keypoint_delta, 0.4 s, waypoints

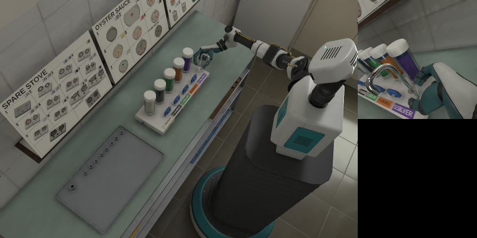R 225 1399 1190, -37 52 -77, -89 4 46, 37, tips 15 21 124, 23 73 125, 6 72 125, -10 40 63, -21 39 58. Base. Camera 1485, 6 86 51, 100 -8 0

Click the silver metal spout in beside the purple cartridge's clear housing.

R526446552495500502503500498t500500500i500500500m500500500r500500503l500500501 B500500500
